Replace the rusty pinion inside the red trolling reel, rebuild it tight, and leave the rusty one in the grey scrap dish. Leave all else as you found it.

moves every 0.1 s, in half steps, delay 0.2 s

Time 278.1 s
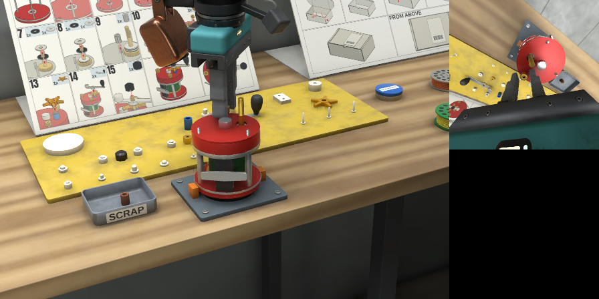C527 R496602479500600500496500400024

R502498500500348500500
R502496501498348499500
R502496501498346499500
R503496500498346499500
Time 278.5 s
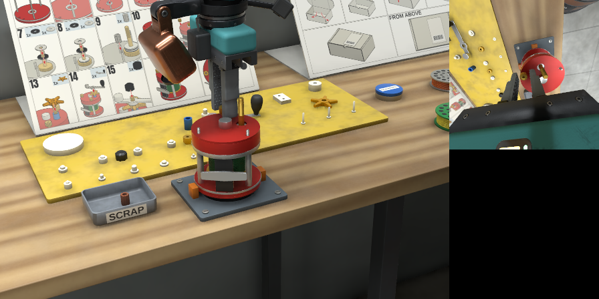C527 R496602479500600500570500428024

R503498500500346500500
R503498501500346500500
R502498499500348500500
R502498500500348500500
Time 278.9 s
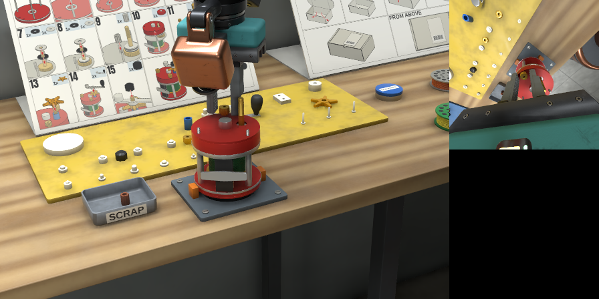C527 R496602479500600500600500492024

R502498498500352500500
R503498499500388500500
R503496499500432500500
R503496500500470500500
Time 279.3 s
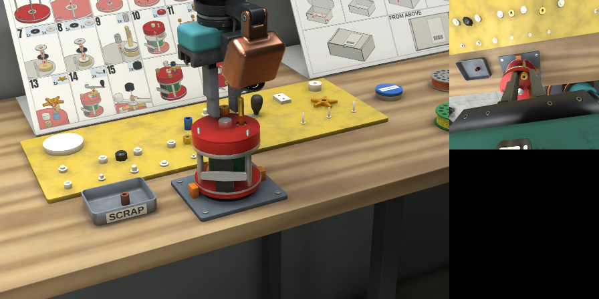C527 R496602479500600500574500568024

hold
hold
hold
R503498500500546500485
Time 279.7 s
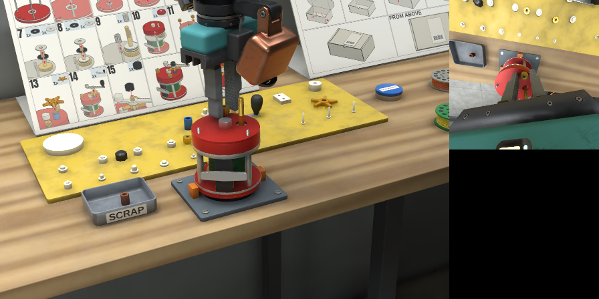C527 R496602479500600500568500573024

R503498500500592500500
R501498499500632500500
R503498500500648500500
R503498499500654500500
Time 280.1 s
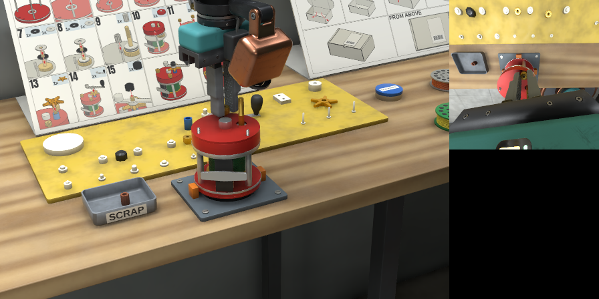C527 R496602479500600500589500545014

R502498501500654500500
R502498500500656500500
R502498500500656500500
R504498499500656500500
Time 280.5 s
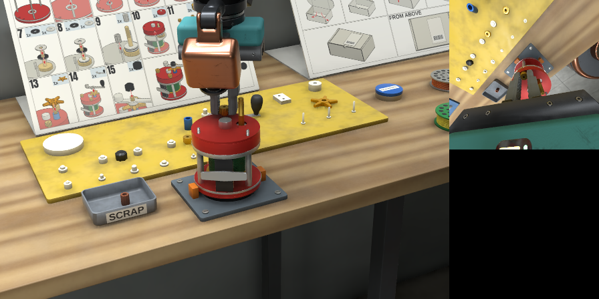C527 R496602479500600500594500466014

R504498500500656500500
R504498499500656500500
R503498499500656500500
R504498500500654500500
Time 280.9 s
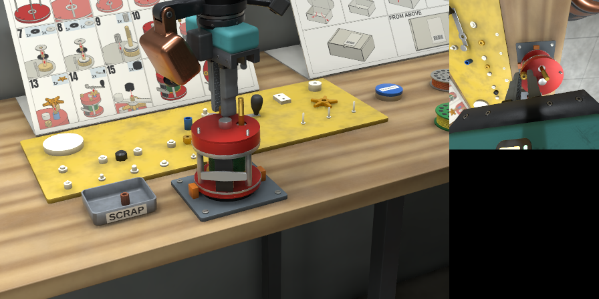C527 R496602479500600500529500404014

R504498499500654500500
R504498498500656500500
R504498499500656500500
R504498498500656500500
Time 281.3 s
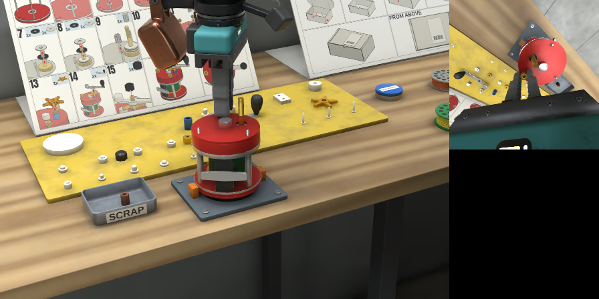C527 R496602479499600500458500409014

R503498498500656500500
R504498498500656500500
R504498498500656500500
R503498497498656499500
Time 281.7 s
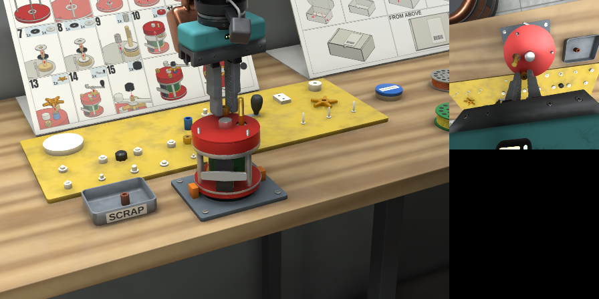C527 R496602479499600500405499470014

R502498496498654500500
R504498498498654500500
R503498497499656498500
R502498496499656498500
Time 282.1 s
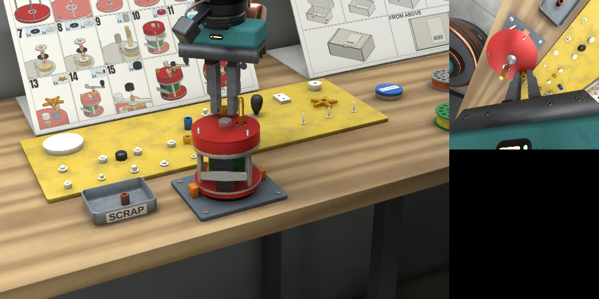C527 R496602479500600501413499549014

R503498497499648498500
R502498497500610500500
R501498498500558500510
R501498498498482499500
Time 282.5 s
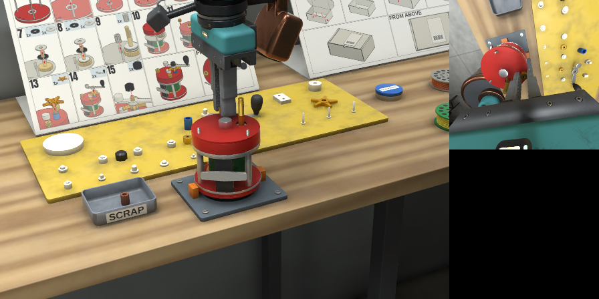C527 R496602479500600501473499596014

R502498498498420500500
R502498500498376500500
R504496501499356502500
R503496499499350502500
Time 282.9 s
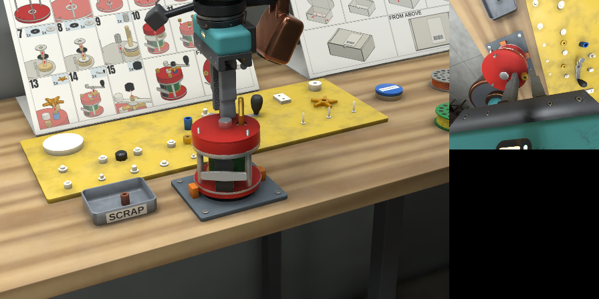C527 R496602479501600500444500583024

R503496500500348500500
R502498499500346500500
R502498499500346500500
R502498499501346502500
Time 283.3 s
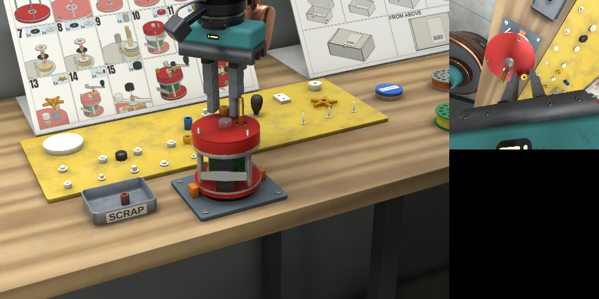C527 R496602479501600500401501516024

R504496500500348502500
R504496501500348502500
R504496501500348500500
R503498499500346500500
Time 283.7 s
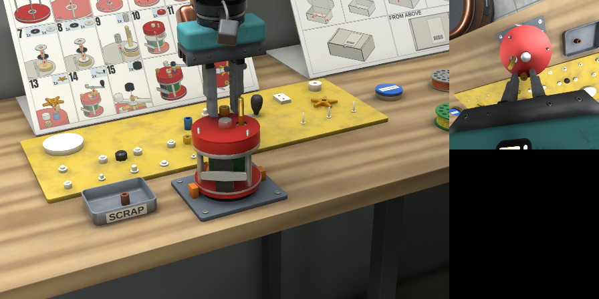C527 R496602479500600500415500448024

R503498500500346500500
R502498499500346500500
R503498501500346500500
R502498500498346500500
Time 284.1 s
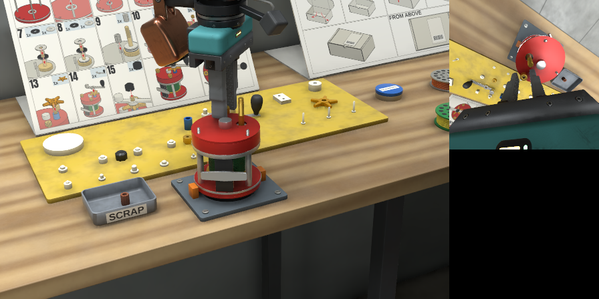C527 R496602479500600500490500401024

R502498500498348500500
R502496500498348500500
R502496501500348500500
R503496500500346500500
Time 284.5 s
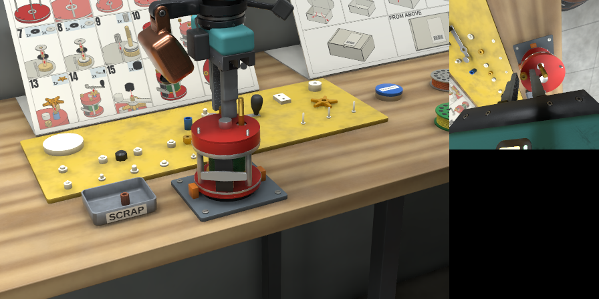C527 R496602479500600500557500418024

R503498500500346500500
R503498501500346500500
R502498499500348500500
R502498500500348500500
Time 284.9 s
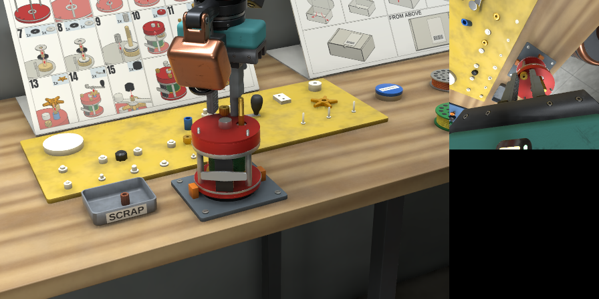C527 R496602479500600500600500496024

R502496500500348500500
R502496501500374500500
R503496499500418500483
R503498500500488500500
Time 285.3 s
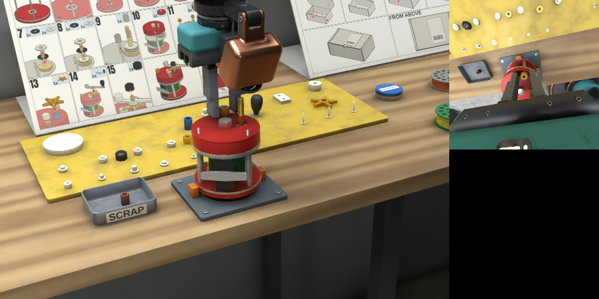C527 R496602479500600500580500560024

R503498500500560500500
R501498499500612500500
R503498500500640500500
R503498499500650500500
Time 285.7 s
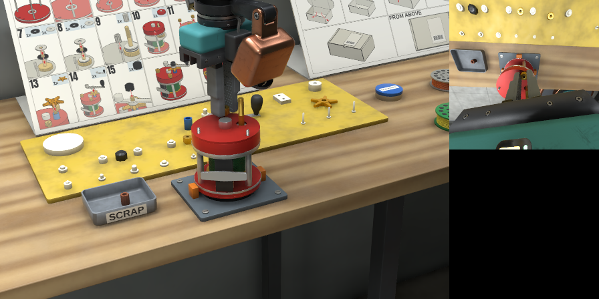C527 R496602479500600500590500543013

R503498499500654500500
R502498498500656500500
R502498498500656500500
R504498499500656500500
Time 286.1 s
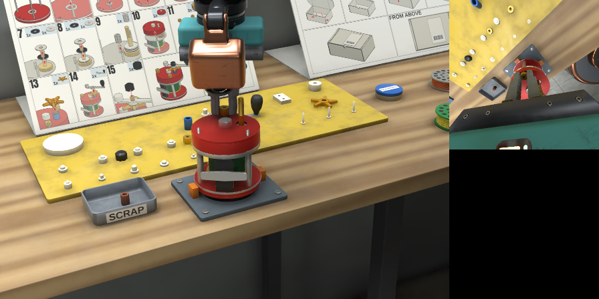C527 R496602479500600500593500464013

R504498498500656500500
R504498499500656500500
R503498500500656500500
R503498499500656500500
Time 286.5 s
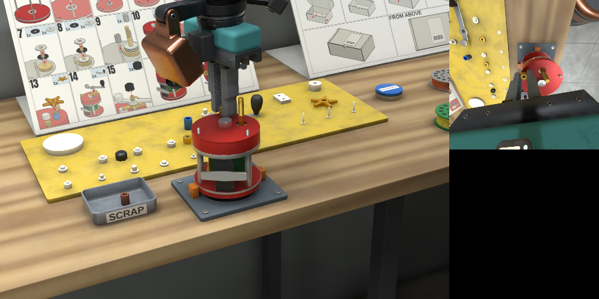C527 R496602479500600500536500407013

R502498499500656500500
R504498498500654500500
R504498497500654500500
R504498499500656500500
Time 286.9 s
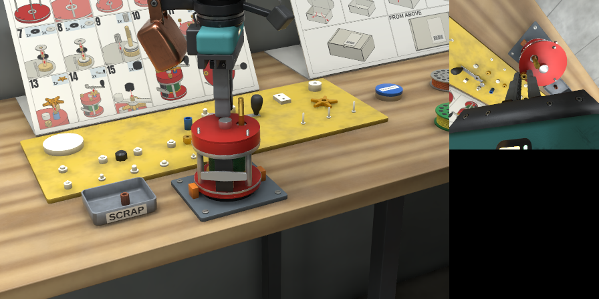C527 R496602479500600500456500410013

R503498498500656500500
R503498497500656500500
R504498498500656500500
R503498497500656500500
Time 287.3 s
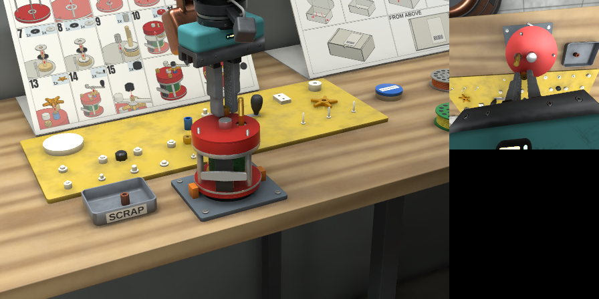C527 R496602479500600500408500462013

R502498498500656500500
R502498498500656500500
R503498497500656500500
R504498498500656500500
